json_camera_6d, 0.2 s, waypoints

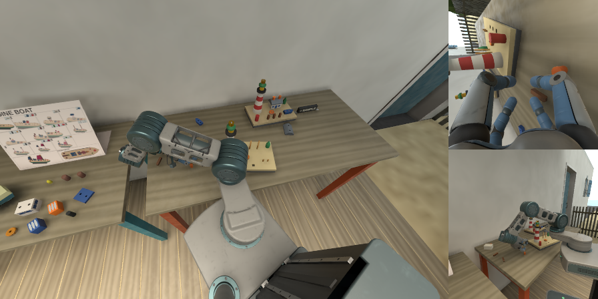R -155 13 847, 78 12 62, -61 -10 79, 45, tips 0 -32 157, 32 0 157, 0 32 157, -32 0 157. Base. Head -35 54. Camera 754, 0 -58 -81
{"arm": {"position": [-0.155, 0.013, 0.847], "rotation": [-0.161, 0.987, 0.006, -0.608, -0.104, 0.787], "gripper": 0.045, "thumb": [0.000, -0.032, 0.157], "index": [0.032, 0.000, 0.157], "middle": [0.000, 0.032, 0.157], "ring": [-0.032, 0.000, 0.157]}, "base": [0.000, 0.000, 0.000], "head": [-0.616, 0.948]}

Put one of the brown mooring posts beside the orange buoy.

{"arm": {"position": [-0.164, 0.000, 0.855], "rotation": [-0.168, 0.986, 0.007, -0.610, -0.109, 0.785], "gripper": 0.031, "thumb": [0.000, -0.025, 0.156], "index": [0.025, 0.000, 0.156], "middle": [0.000, 0.024, 0.156], "ring": [-0.024, 0.000, 0.156]}, "base": [0.000, 0.000, 0.000], "head": [-0.615, 0.948]}
